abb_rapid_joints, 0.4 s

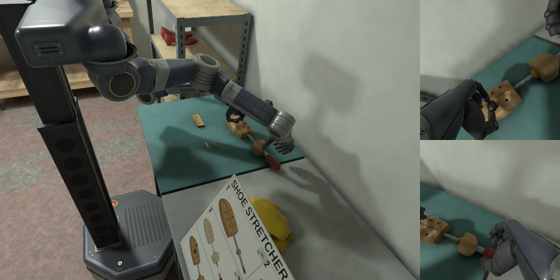R joints -17 75 102 64 -45 -76 -56, 601 -236 888, -18 39 -90, 98 10 -16, 41, tips 15 18 124, 21 74 125, 4 75 125, -13 75 121, -28 77 110. L joints -25 31 -11 74 -19 -76 41, 555 -13 858, 0 1 -100, -100 -10 0, 9, tips 17 -30 107, 18 -63 108, 6 -45 63, -10 -42 56, -22 -41 51. Torso joints 625. Base. Camera 89 -847 1556, 29 70 -65, 94 -35 4
T_ROB_R: MoveAbsJ [-16.5,75.1,101.7,63.6,-44.5,-76.1,-55.8], vmax, fine, tool0;
T_ROB_R: g_MoveTo 41.1;
T_ROB_R: Set_thumb [15.3,18.4,124.0];
T_ROB_R: Set_index [21.0,74.5,125.0];
T_ROB_R: Set_middle [3.9,74.6,124.9];
T_ROB_R: Set_ring [-12.6,75.4,121.2];
T_ROB_R: Set_little [-27.7,77.2,109.5];
T_ROB_L: MoveAbsJ [-24.6,30.6,-10.6,73.6,-18.7,-75.6,40.9], vmax, fine, tool0;
T_ROB_L: g_MoveTo 9.3;
T_ROB_L: Set_thumb [17.4,-29.5,106.9];
T_ROB_L: Set_index [17.7,-62.6,108.4];
T_ROB_L: Set_middle [6.3,-45.1,62.9];
T_ROB_L: Set_ring [-10.3,-41.9,55.8];
T_ROB_L: Set_little [-21.9,-41.5,50.8];
Set_torso [624.6];
Set_base [0.0,0.0,0.0];

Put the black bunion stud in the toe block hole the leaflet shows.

T_ROB_R: MoveAbsJ [-16.5,75.1,101.7,63.5,-44.5,-76.1,-55.8], vmax, fine, tool0;
T_ROB_R: g_MoveTo 41.2;
T_ROB_R: Set_thumb [15.2,17.8,124.1];
T_ROB_R: Set_index [21.0,75.1,125.0];
T_ROB_R: Set_middle [3.9,74.6,124.8];
T_ROB_R: Set_ring [-12.6,75.1,121.2];
T_ROB_R: Set_little [-27.6,77.1,109.5];
T_ROB_L: MoveAbsJ [-24.9,31.0,-10.7,71.7,-18.9,-73.9,41.7], vmax, fine, tool0;
T_ROB_L: g_MoveTo 0.0;
T_ROB_L: Set_thumb [17.4,-34.4,104.2];
T_ROB_L: Set_index [19.0,-55.1,105.5];
T_ROB_L: Set_middle [6.3,-45.1,62.8];
T_ROB_L: Set_ring [-10.1,-41.8,56.2];
T_ROB_L: Set_little [-21.4,-41.5,50.7];
Set_base [-0.1,-0.1,0.0];
